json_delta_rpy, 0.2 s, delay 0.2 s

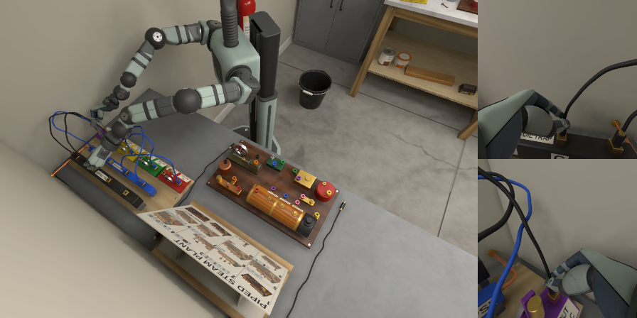R 748 12 89, 52 60 -61, 76 -65 1, 0, tips 14 32 105, 14 46 106, 5 36 59, -9 34 53. L 760 275 168, 73 -34 -60, -44 -89 -4, 0, tips 14 -32 105, 15 -46 106, 5 -36 60, -8 -34 54. Base. Camera 350 965 994, -15 -50 -86, -93 36 -5

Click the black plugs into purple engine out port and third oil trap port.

{"right": {"position": {"x": 0.0, "y": -0.3, "z": -0.7}, "middle": {"middle_x": 0.0, "middle_y": 0.0, "middle_z": -1.4}}, "left": {"position": {"x": 1.2, "y": -0.3, "z": -1.5}, "middle": {"middle_x": 0.0, "middle_y": 0.0, "middle_z": -1.4}, "ring": {"ring_x": 0.0, "ring_y": 0.0, "ring_z": -1.1}}}
